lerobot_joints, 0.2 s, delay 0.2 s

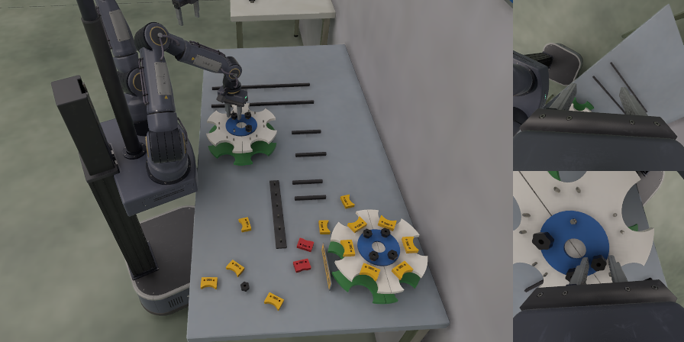R joints -77 64 -62 105 45 56 135, 391 15 966, 0 0 -100, -67 74 0, 37. L joints 20 0 8 85 -20 91 -79, 365 387 1222, 0 0 -100, 92 39 0, 81. Torso joints 574. Base. Camera -81 -1185 2036, 29 61 -74, 90 -44 -1
{"right_j1.pos": -76.5, "right_j2.pos": 64.1, "right_j3.pos": -62.5, "right_j4.pos": 104.6, "right_j5.pos": 45.0, "right_j6.pos": 55.8, "right_j7.pos": 134.9, "right_grip.pos": 34, "left_j1.pos": 19.6, "left_j2.pos": -0.2, "left_j3.pos": 8.0, "left_j4.pos": 85.3, "left_j5.pos": -19.9, "left_j6.pos": 90.6, "left_j7.pos": -79.4, "left_grip.pos": 74, "t1.pos": 574.1, "forward.pos": 0.0, "left.pos": 0.0, "turn_left.pos": 0.0}

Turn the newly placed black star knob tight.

{"right_j1.pos": -74.5, "right_j2.pos": 61.2, "right_j3.pos": -58.6, "right_j4.pos": 104.7, "right_j5.pos": 40.6, "right_j6.pos": 53.2, "right_j7.pos": 120.6, "right_grip.pos": 34, "left_j1.pos": 19.6, "left_j2.pos": -0.2, "left_j3.pos": 8.0, "left_j4.pos": 85.3, "left_j5.pos": -19.9, "left_j6.pos": 90.6, "left_j7.pos": -79.4, "left_grip.pos": 74, "t1.pos": 574.1, "forward.pos": -0.1, "left.pos": 0.1, "turn_left.pos": 0.0}
